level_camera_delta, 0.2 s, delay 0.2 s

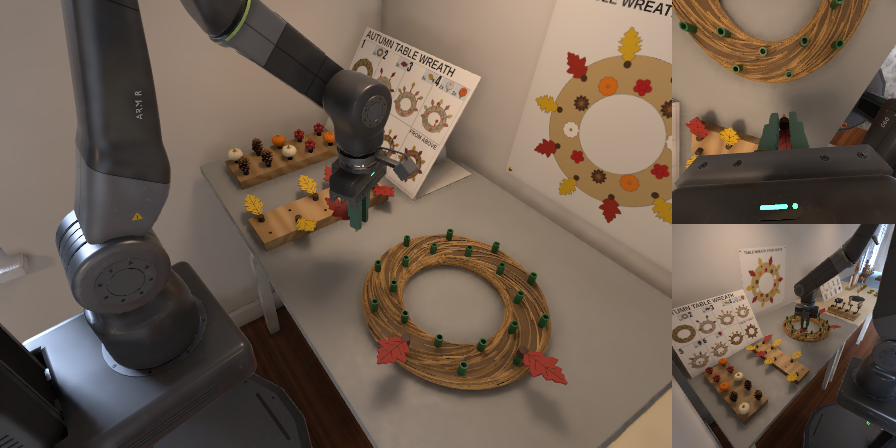R 26 490 549, 1 100 0, -55 1 -84, 13. Base. Camera 618, -2 67 74, 100 3 0

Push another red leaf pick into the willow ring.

R540530461501486501497 B500500500
